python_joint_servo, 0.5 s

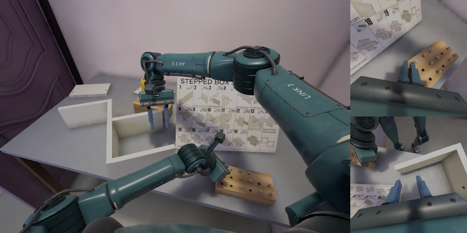R joints 90 19 -103 57 -63 97 -132, 503 -132 174, -45 10 -89, 20 98 1, 40. L joints 48 -14 -85 72 -134 46 0, 334 -306 63, 8 -70 -71, -99 -11 0, 6. Torso joints 404. Base. Head -22 42. Camera 107 -31 578, 69 -28 -67, -37 -93 0
right.servo_j([1.568, 0.339, -1.797, 0.997, -1.092, 1.695, -2.306])
right.gripper.move(0.040)
left.servo_j([0.843, -0.239, -1.492, 1.262, -2.330, 0.804, 0.007])
left.gripper.move(0.006)
torso.move(0.404)
base.move(0.000, 0.000, 0.000)
head.move(-0.382, 0.733)

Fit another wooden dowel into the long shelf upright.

left.servo_j([0.883, -0.235, -1.463, 1.328, -2.323, 0.870, 0.044])
left.gripper.move(0.000)
